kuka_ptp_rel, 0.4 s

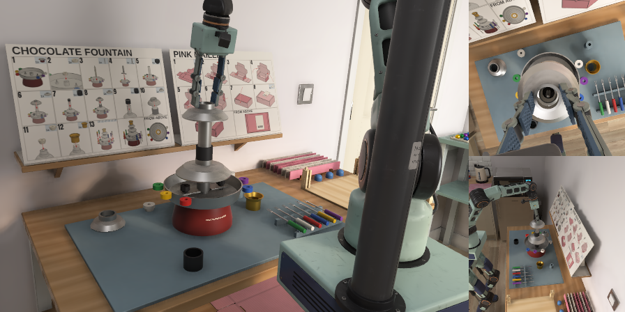R joints 36 32 76 87 -37 76 31, 544 134 1207, 20 3 -98, 18 -98 0, 45. Torso joints 403. Base. Camera -390 497 1358, 86 -42 -29, -42 -90 5

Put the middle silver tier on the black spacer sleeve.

PTP_REL {A1 -0.29, A2 0.20, A3 -0.48, A4 0.64, A5 -0.20, A6 -0.46, A7 0.30}
GRIP(35.5)
